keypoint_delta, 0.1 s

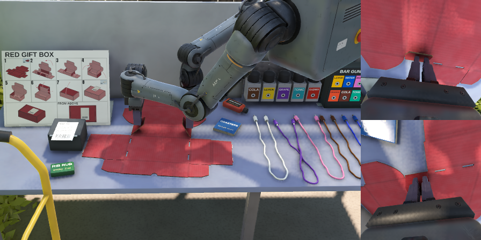R 57 940 1384, 0 100 0, -6 0 -100, 12. L -147 941 1398, 0 100 0, -6 0 -100, 12. Base. Camera 997, 1 56 83, 100 -2 0

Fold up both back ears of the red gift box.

R487521500498500501498500501 L512522499501499499502499499 B500500500
